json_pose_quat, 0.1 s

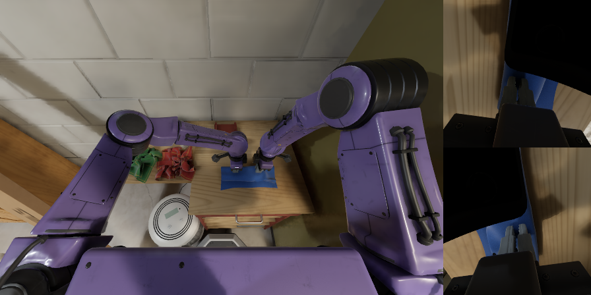R 455 -180 887, 0 5 -100, 100 -1 0, 9. L 455 -67 888, 0 -5 -100, -100 0 0, 8. Base. Head 0 54. Camera 122 0 1531, 58 0 -81, 0 -100 0
{"right": {"position": [0.455, -0.180, 0.887], "rotation": [0.016, -0.709, -0.704, -0.019], "gripper": 0.009}, "left": {"position": [0.455, -0.067, 0.888], "rotation": [0.017, 0.708, -0.706, 0.019], "gripper": 0.008}, "base": [0.000, 0.000, 0.000], "head": [-0.001, 0.949]}

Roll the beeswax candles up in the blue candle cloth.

{"right": {"position": [0.443, -0.180, 0.885], "rotation": [0.017, -0.709, -0.705, -0.018], "gripper": 0.006}, "left": {"position": [0.443, -0.067, 0.885], "rotation": [0.019, 0.708, -0.706, 0.018], "gripper": 0.009}, "head": [-0.001, 0.946]}
